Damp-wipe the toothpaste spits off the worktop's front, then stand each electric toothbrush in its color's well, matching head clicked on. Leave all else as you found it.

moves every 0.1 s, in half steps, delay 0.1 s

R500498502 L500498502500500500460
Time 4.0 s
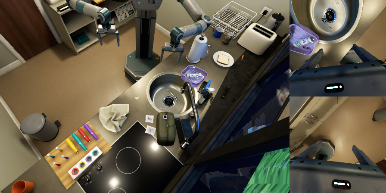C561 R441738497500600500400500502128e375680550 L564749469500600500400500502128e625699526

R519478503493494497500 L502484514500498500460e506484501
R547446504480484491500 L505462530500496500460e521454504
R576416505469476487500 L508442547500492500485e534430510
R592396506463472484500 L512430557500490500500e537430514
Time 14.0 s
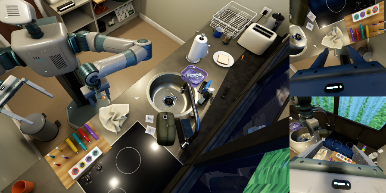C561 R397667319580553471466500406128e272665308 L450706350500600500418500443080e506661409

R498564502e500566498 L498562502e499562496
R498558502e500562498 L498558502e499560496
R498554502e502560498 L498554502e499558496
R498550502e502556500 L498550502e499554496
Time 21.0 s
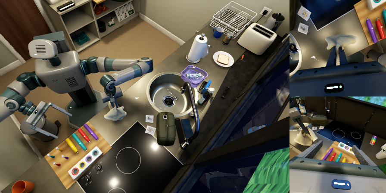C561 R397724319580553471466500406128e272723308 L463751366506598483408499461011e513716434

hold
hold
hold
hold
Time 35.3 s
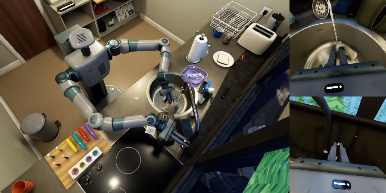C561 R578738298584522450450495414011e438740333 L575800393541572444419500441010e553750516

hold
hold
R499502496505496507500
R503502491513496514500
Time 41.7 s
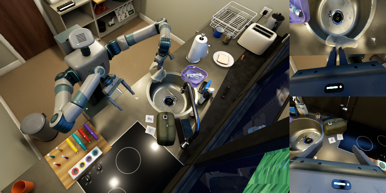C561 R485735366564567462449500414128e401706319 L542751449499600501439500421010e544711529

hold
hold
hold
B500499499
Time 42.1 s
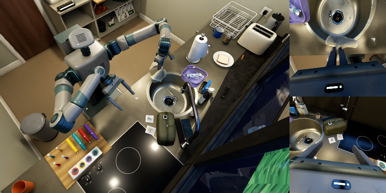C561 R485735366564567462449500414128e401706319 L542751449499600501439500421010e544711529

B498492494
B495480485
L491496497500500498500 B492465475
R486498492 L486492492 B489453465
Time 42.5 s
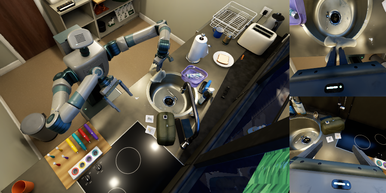C561 R475735359562567459446499416128e388706315 L536751440499600500436499423010e540711518

B486445459
B485440455
R499498506500500500500 B484439454
L501498506500502500500 B485441455
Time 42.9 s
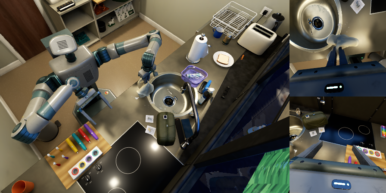C561 R438735335557567452436500423128e347706303 L508751407500600500427500431010e524711486

L501498504 B486447459
B489455465
B491466473
B495479483
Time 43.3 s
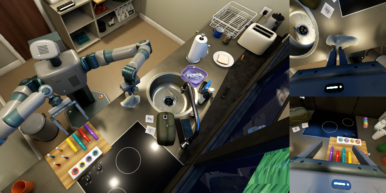C561 R406735320552567447428500431128e313706298 L484750385501600501420501439010e508711461

R507498505 L505500505498504502500
hold
hold
hold
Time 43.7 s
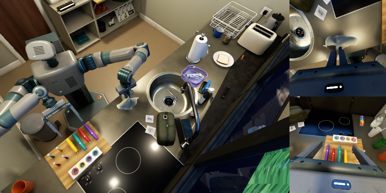C561 R405736320551567446427500431128e310706298 L483751383499600500419499441010e506712459

hold
hold
L496498501
hold
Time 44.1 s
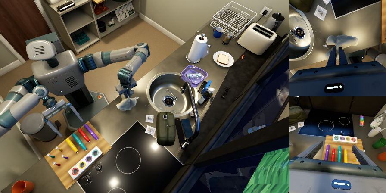C561 R404735319551567446427500432128e310706298 L482751383500600500419500441010e506712459

hold
hold
hold
hold
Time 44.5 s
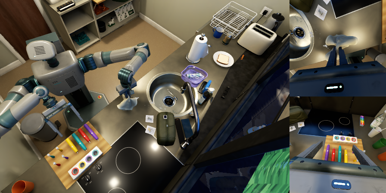C561 R404735319551567446427500432128e310706298 L482751383499600500419500441010e506712459

hold
hold
hold
hold
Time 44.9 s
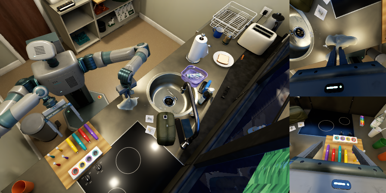C561 R404735319551567446427500431128e310706298 L482751383499600500419500441010e506712459

hold
hold
hold
hold
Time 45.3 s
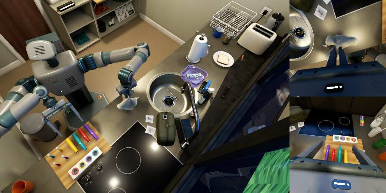C561 R404735319551567446427500431128e310706298 L482751383499600500419500441010e506712459

hold
hold
hold
hold
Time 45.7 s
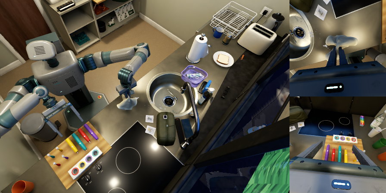C561 R404735319551567446427500432128e310706298 L482751383499600500419500441010e506712459

hold
hold
hold
hold
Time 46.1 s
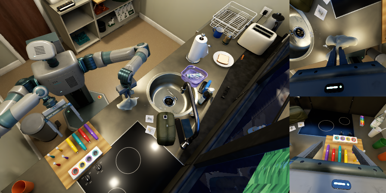C561 R404735319551567446427500432128e310706298 L482751383499600500419500441010e506712459

hold
hold
hold
hold
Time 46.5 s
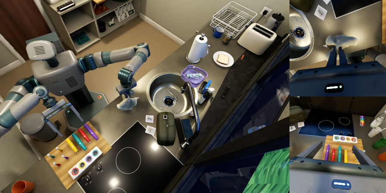C561 R404735319551567446427500432128e310706298 L482751383499600500419500441010e506712459

L493538505
L489578508
L488612512
L486624515
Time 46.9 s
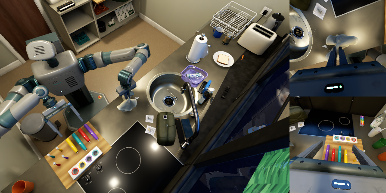C561 R404735319551567446427500431128e310706298 L482760384500600501419500441010e508716461

L491620516e512552524
L495612519498502498500
L504596522
L513580526
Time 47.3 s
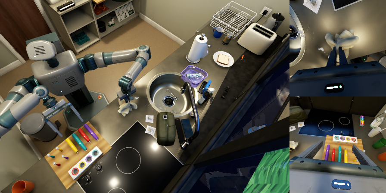C561 R404735319551567446427500431128e310706298 L481779386500600500419500441010e509724465

L527560536
L539540546500500500500
L553524558
L561514568
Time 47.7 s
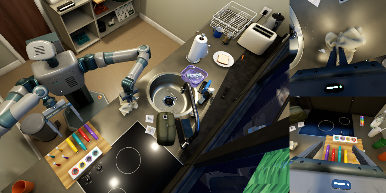C561 R404735319551567446427500431128e310706298 L486785392500600499419499441010e510730473

L568512573
L570510575
L570510577
L569510577
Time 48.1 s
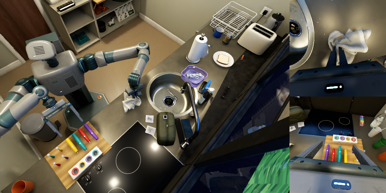C561 R404735319551567446427500431128e310706298 L496786403500600499419499441010e508735486

L560510577
L548510575
L518510570
L488510561
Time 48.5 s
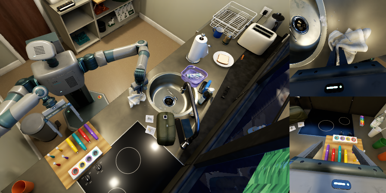C561 R404735319551567446427500431128e310706298 L504786413500600499419499441010e505739496

L462512535
L444510506
L433510475e511480468
L428510450
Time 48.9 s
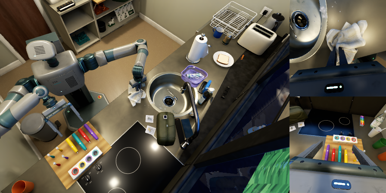C561 R404735320551567446427500431128e310706298 L498786417501600500419501441010e504740498

L426508436
L427508430
L426508428
L426506428
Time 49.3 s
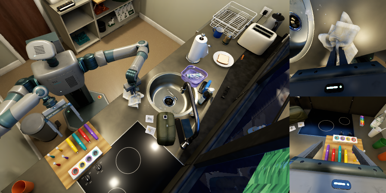C561 R404735319551567446427500432128e310706298 L488786407501600501419501441010e508734487

L433490431
L440470436e508456417
L449442442
L458414448
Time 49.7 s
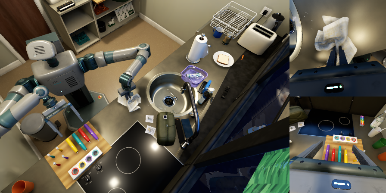C561 R404736319551567446427500432128e310706298 L479783396500600500419500441010e509728474

L460398448
L462398444
L457410428
L450424411
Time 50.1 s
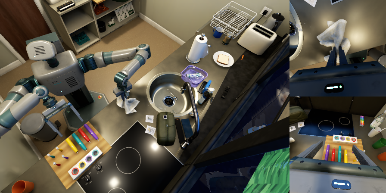C561 R404735320551567446427500432128e310706298 L473768387500600500419500441010e508718462

L443436394e474434379
L439446383e467436370
L436452377
L437456383
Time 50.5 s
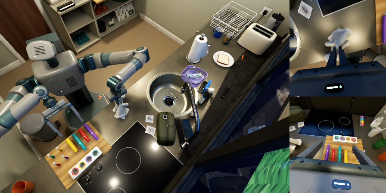C561 R404735319551567446427500432128e310706298 L464759370500600501419500441010e504708443

L452468415
L471482452
L487492482
L495496497
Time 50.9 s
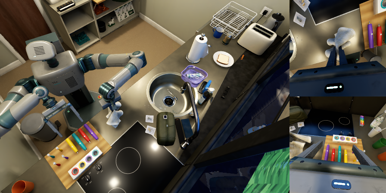C561 R404735319551567446427500432128e310706298 L458755359500600500419500441010e499704432

hold
hold
hold
hold
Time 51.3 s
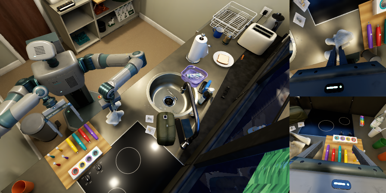C561 R404735319551567446427500432128e310706298 L458755359500600500419500441010e499704432

hold
hold
hold
L498498502500502500500
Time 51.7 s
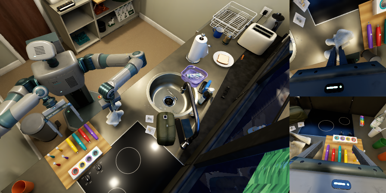C561 R404735319551567446427500432128e310706298 L458755359500600500419500441010e499704432

hold
hold
hold
hold
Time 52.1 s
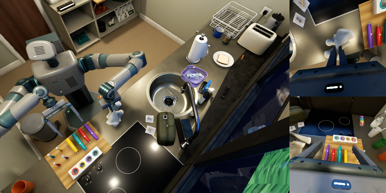C561 R404735319551567446427500432128e310706298 L459755359500600500419500441010e499704432

hold
hold
hold
hold
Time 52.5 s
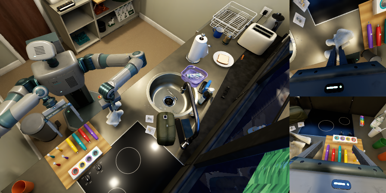C561 R404735319551567446427500432128e310706298 L459755359500600500419500441010e499704432

hold
hold
hold
L496524499
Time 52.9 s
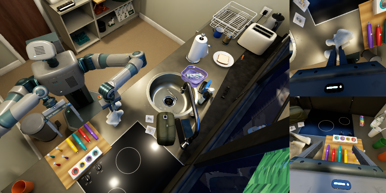C561 R404735319551567446427500432128e310706298 L459755359500600500419500441010e499704432

L495552497
L493576495
L493586495e512538490
L493588495
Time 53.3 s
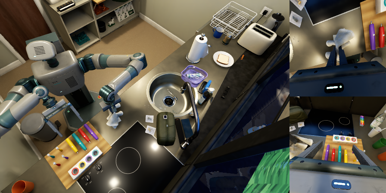C561 R404735319551567446427500431128e310706298 L458765358500600500419500441010e501709430

L491588497
L491588497
L491584495
L493562497
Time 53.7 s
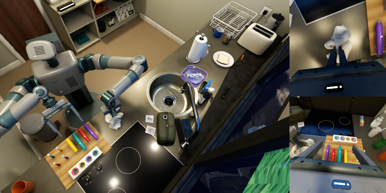C561 R404735319551567446427500431128e310706298 L457779358500600500419500441010e503715429

L496536499500500500540
L498514500500500500540
L498504502500500500537
hold
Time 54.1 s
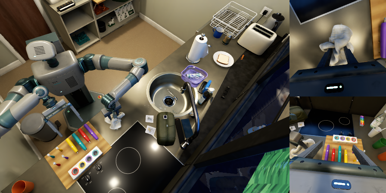C561 R404735319551567446427500432128e310706298 L457784357500600500419500441060e503718428

R500502502502500502460 L498494502
R503520504515498516460 L498462502
R507542503530498531460 L498424502e489460504
R509560505544496543460 L500396510
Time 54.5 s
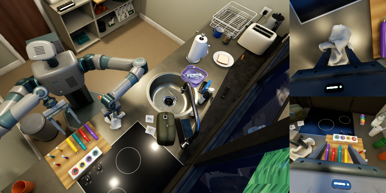C561 R404738319547573450428499431082e311706298 L457779357500600500419500441060e503716429

R509568506549496548460e538518497 L502386524498500498500
R509572506551496550485e541512501 L507390550
R509572506551496550500e549516501 L511396573495500497500
R509576505551496550500e559524502 L515404597495500497500
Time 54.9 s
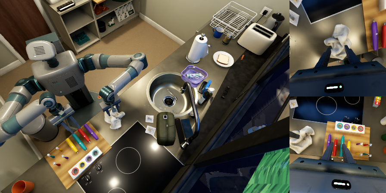C561 R406749320525593474429499429036e318709298 L458762363501600499419500441060e502708435

R509584503551496550500e563528503 L518408611495500495500
R508594499551498550500e568532504 L519412619495500495500
R508602497550500552500e577534509 L517412621495500495500
R507606495550500552500e588536515 L517414621495500495500
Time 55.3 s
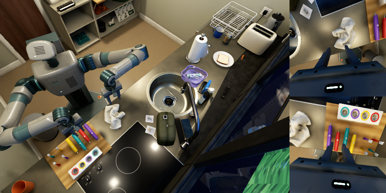C561 R408764320498600502430500428036e328713299 L461748380503600495419500441060e503704452

R507602493547500549500e591532520 L517418617
R505574493535500535500e570522518 L511440585497500496500
R501540496 L505464550
hold
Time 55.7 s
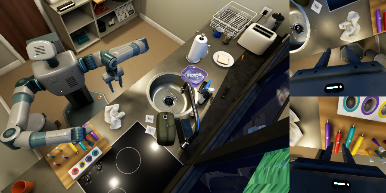C561 R409777319476594524430500428036e340717301 L464738395505600492419500441060e503704465

R496504499
hold
L498498502
hold
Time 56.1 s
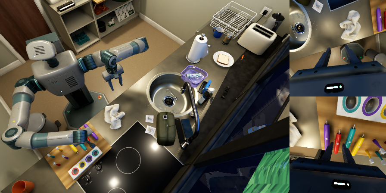C561 R409777319476594524430500428036e340717301 L464738396506600493419500441060e503703466

hold
R498518500
R500538502
R500548502
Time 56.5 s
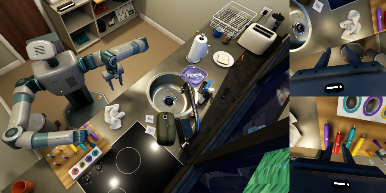C561 R409780319476594524430500428036e340718301 L464738396506600493419500441060e503703466

R500542502
R498526500
R498512500500500500463
R496504501
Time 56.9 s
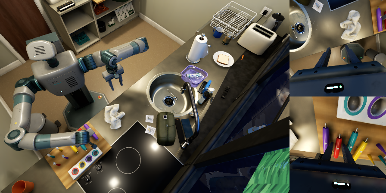C561 R410785319476594524430500428025e341721300 L464738396505600493419500441060e503703466

hold
hold
R496496501
R496474499495500495500
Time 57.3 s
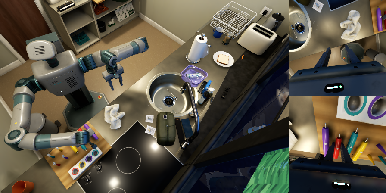C561 R410785319475594524430500428025e341721300 L464738396506600493419500441060e503703466

R493448493488502488500
R486430478473506476500
R475428464464510468500e411430493
R467432451457514461500
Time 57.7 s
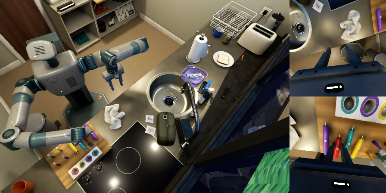C561 R408777316485598513429499430025e333714300 L464738396505600493419500441060e503703466

R464436443452516458500
R465440437450518456500
R468442433448518456500
R473448428446516457500
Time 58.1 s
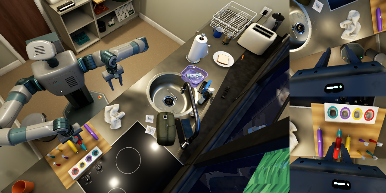C561 R403768306508599487422498437025e314705299 L464738396505600493419500441060e503703466

R476452423446516457500
R482458420444516459500e419486504
R485462415442516459500e436494503
R491466414440516462500e451500500
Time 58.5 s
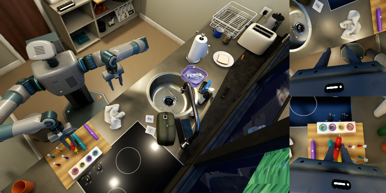C561 R400761294526586457416498445025e301702299 L464738396505600493419500441060e503704466

R493470412440516462500
R499472413443514463500
R503474412445514465500
R511480415450510470500
